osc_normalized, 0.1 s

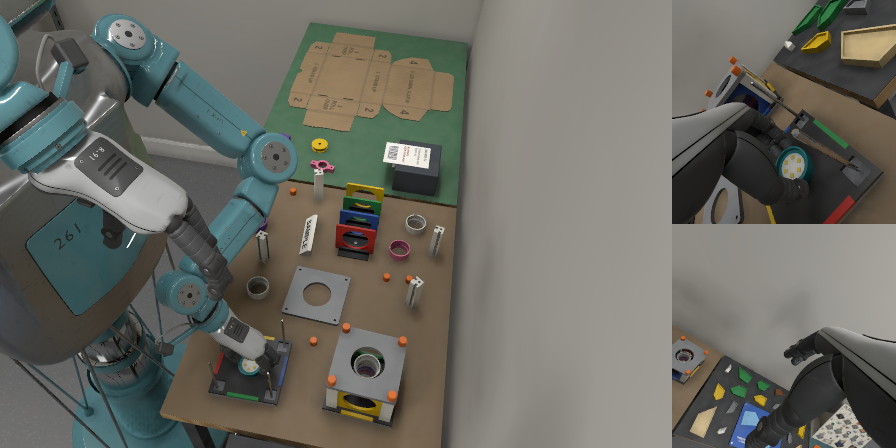R 413 -138 592, 0 0 -100, 100 0 0, 96, tips 15 -12 123, 21 106 124, 4 106 125. L 361 18 39, 0 8 -100, -100 -9 -1, 41, tips 15 -17 124, 21 -73 126, 4 -72 125. Base. Camera 663 -356 997, -23 61 -76, 92 39 3

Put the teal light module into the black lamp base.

[0.000, 0.000, 0.000, 0.000, 0.000, 0.000, -1.00, 0.000, 0.000, 0.000, 0.000, 0.000, 0.000, 0.000, 0.000, 0.000, 0.001, 0.007, -0.010, -0.054, 0.003, 0.013, 0.45, 0.000, 0.000, 0.000, 0.000, 0.000, 0.000, 0.000, 0.000, 0.000, 0.000, 0.000, 0.000]
